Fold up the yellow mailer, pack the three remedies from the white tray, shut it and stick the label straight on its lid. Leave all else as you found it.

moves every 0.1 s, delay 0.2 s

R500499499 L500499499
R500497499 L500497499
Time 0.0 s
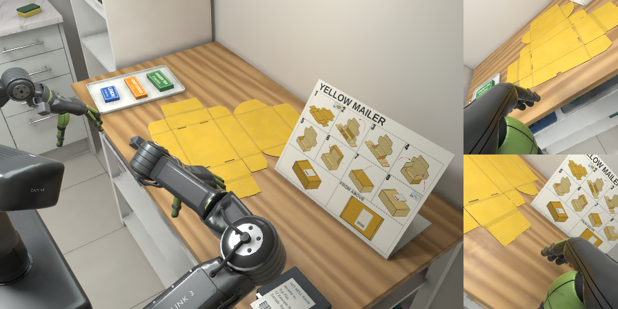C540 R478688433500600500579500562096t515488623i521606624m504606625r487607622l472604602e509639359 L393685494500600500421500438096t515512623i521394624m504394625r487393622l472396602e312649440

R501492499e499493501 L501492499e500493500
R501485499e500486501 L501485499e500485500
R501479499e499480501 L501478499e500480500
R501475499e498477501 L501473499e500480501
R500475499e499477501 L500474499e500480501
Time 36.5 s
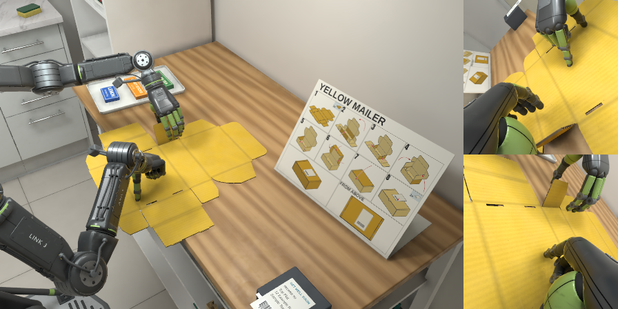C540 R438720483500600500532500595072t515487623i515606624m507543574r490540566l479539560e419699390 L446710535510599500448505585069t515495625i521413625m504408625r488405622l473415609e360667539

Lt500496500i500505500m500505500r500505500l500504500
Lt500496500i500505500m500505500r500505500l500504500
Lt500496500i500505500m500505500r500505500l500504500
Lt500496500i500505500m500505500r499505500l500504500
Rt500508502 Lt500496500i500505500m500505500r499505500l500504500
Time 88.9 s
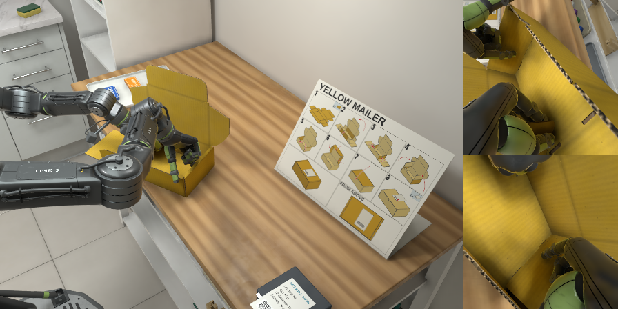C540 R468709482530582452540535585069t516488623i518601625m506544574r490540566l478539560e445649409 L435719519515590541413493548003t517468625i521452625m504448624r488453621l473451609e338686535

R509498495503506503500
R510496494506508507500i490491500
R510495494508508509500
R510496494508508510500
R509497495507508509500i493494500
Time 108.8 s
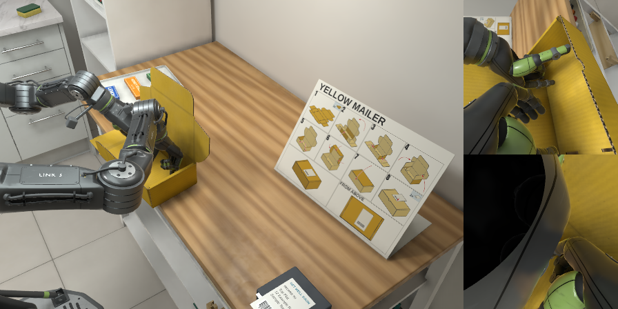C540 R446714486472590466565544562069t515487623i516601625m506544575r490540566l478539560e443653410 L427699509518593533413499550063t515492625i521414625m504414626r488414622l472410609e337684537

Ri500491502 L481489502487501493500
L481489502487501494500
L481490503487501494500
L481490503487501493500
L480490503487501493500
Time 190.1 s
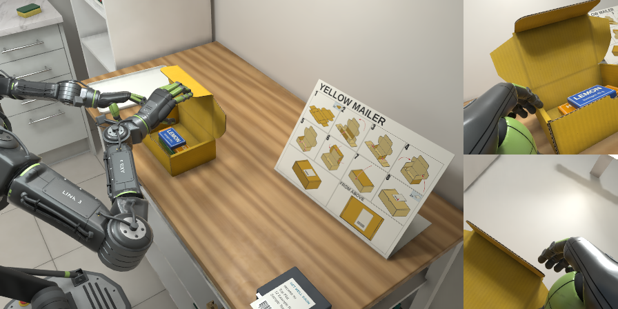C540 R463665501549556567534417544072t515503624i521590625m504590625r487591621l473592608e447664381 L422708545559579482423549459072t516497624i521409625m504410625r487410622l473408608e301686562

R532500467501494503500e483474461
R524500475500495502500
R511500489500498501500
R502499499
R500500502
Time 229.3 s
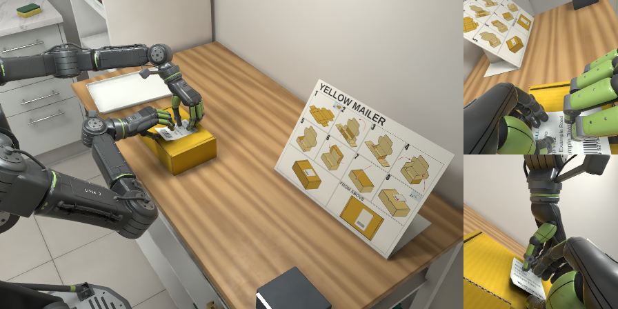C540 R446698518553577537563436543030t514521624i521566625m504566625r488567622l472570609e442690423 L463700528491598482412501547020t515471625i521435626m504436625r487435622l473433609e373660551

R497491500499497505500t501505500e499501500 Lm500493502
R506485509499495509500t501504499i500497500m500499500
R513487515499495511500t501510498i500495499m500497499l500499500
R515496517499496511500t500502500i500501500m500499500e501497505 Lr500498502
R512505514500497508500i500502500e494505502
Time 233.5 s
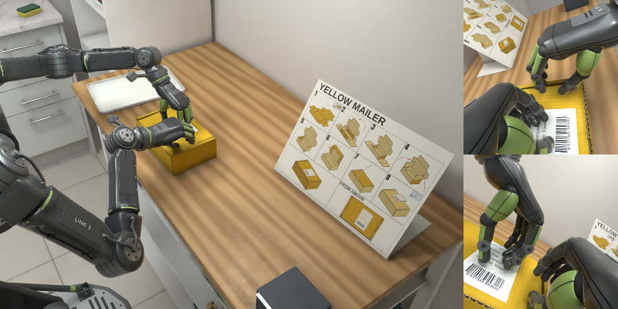C540 R463697506538582542569444546028t510522625i521565625m504564626r488565622l473567609e435700402 L454697524490598482412500547022t515471625i521435626m504432627r487432622l473433609e365660556

R522476479509506488500t506495499i500514500m500514500r500512500l500514500 L472478522501488496500t500507500i500493500m500496499r500496500l500493500
R532479472508505491500t509497500i500519500m500517500r500513500l500517500 L466485527501484495500t500505500i500495500m500498499r500497500l500495500
R538481468508504492500t508493500i500521500m500522500r500519500l500520497 L463489529501483495500t500511500i500489500m500491500r500490500l500491500
R539482468508504492500t505501500i500508500m500508499r500510500l500506499 L464490529501483495500t500504500i500496500m500497500r500496500l500496500
R539483468508504492500t502491500i500513500m500514499r500516499l500511496 L465490528501483495500t500513500i500487500m500487500r500487500l500490500e446488508
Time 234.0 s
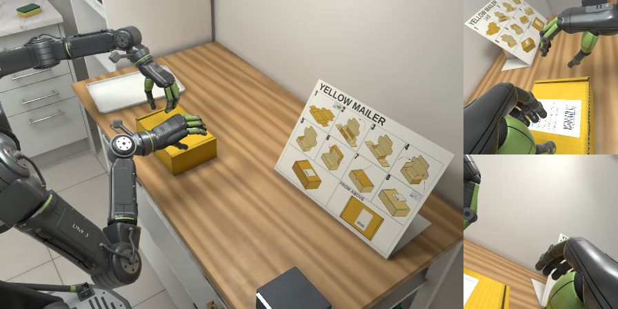C540 R476685496557565550560425528063t512504624i521583626m504582626r488580622l472586610e437698390 L441685535501598482404506529037t515479625i521427626m504427625r487426622l473424609e343657564

R537484470507504492500t501486499i500515499m500516500r500515500l500512494 L464490528501483495500t500504500i500497500m500497500r500497500l500496500
R522489481504503495500 L463490528501483495500t500514500i500486500m500486500r500487499l500490499
R507496493i500507499r500508500l500507496 L463490528501483495500t500504500i500497500m500496500r500497499l500496500
Rr500505499 L463490529501483494500t500515500i500486500m500485500r500486500l500487496
Rl499504498 L464490529501483494500t500507499i500494499m500494499r501493500l500493497
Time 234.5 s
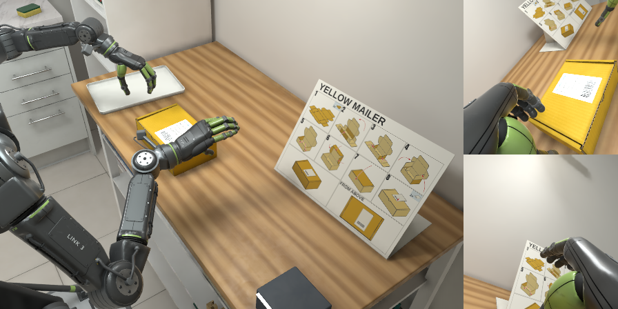C540 R492678483567552553552416516096t515489623i521605625m504605626r487603622l473600604e440694379 L422680551516598487401515497065t515493625i521413626m504413626r487413622l472411609e313649565

Rr500502500 L464490528501483495500t501516498i500484498m500484500r501486500l500490495
L467490525501484496500l500493496
R500499498 L479493515501490497500m500491500r500492500
Lr500495500l499494497
Ll498494497
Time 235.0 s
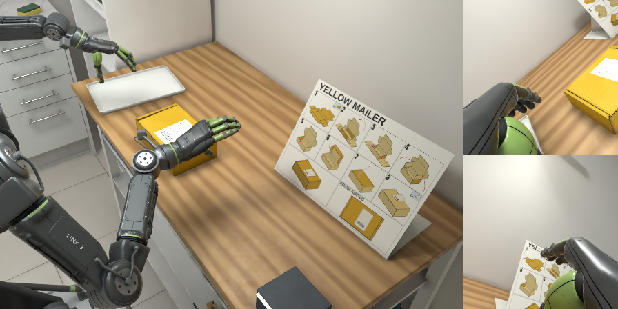C540 R492678483567552552552416516096t515488623i521604625m504606626r487607622l472604602e440695380 L404675567528596496409525468096t515511623i521394624m504395626r488397622l473402606e291636559

hold
L500499499
hold
hold
hold
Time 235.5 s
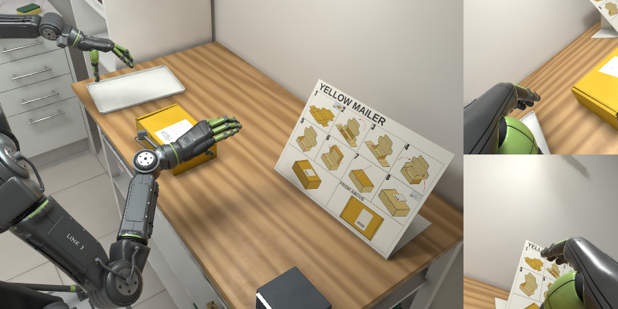C540 R493678483567552552552416516096t515488623i521604625m504606626r487607622l472605602e440695380 L404675567529596496409526467096t515512623i521394624m504394625r488393622l472396602e291636559

hold
hold
hold
hold
hold
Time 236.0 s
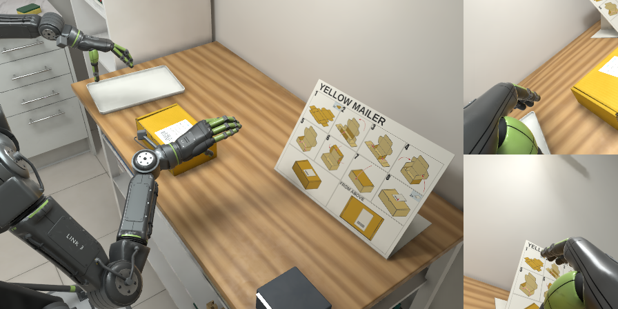C540 R492678483567552552552416516096t515488623i521604625m504606626r487607622l472605602e440695380 L403675567529596496409526467096t515512623i521394624m504394625r488393622l472396602e291636559

hold
hold
hold
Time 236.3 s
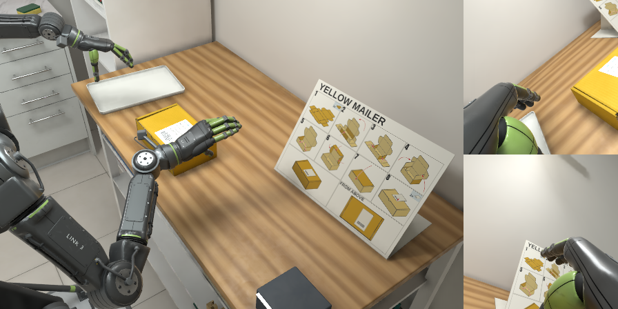C540 R492678483567552552552416516096t515488623i521604625m504606626r487607622l472605602e440695380 L403675567529596496409526467096t515512623i521394624m504394625r488393622l472396602e291636559

hold
hold
hold
hold
hold
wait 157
done
